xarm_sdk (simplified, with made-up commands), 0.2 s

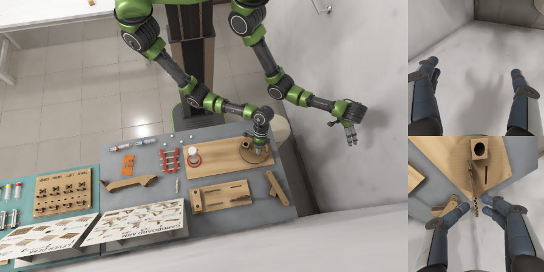R 526 252 977, 2 26 -97, -87 48 11, 21, tips 0 -20 146, 12 19 147, -12 18 147. L 532 686 992, 33 34 -88, -94 6 -33, 126, tips 0 75 145, 12 -74 147, -12 -74 147. Base. Camera 855 -88 2096, -36 5 -93, 18 98 -1
right.set_servo_cartesian([526.4, 251.8, 976.9, 173.5, 13.5, -120.4])
right.set_gripper_position(144)
right.move_thumb(0.0, -19.9, 145.7)
right.move_index(11.5, 18.6, 146.6)
right.move_middle(-11.5, 18.5, 146.7)
left.set_servo_cartesian([531.7, 686.5, 991.7, -159.2, 20.1, -86.4])
left.set_gripper_position(850)
left.move_thumb(0.0, 75.2, 145.4)
left.move_index(11.5, -74.1, 146.5)
left.move_middle(-11.5, -74.1, 146.5)
base.move(0.0, 0.0, 0.0)

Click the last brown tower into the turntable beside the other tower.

right.set_servo_cartesian([526.0, 249.7, 985.0, 173.5, 13.5, -120.4])
right.set_gripper_position(145)
right.move_thumb(0.0, -19.8, 145.8)
right.move_index(11.5, 18.4, 146.8)
right.move_middle(-11.5, 18.9, 146.8)
left.set_servo_cartesian([531.7, 686.4, 991.7, -159.2, 20.2, -86.4])
base.move(0.1, 0.1, 0.0)
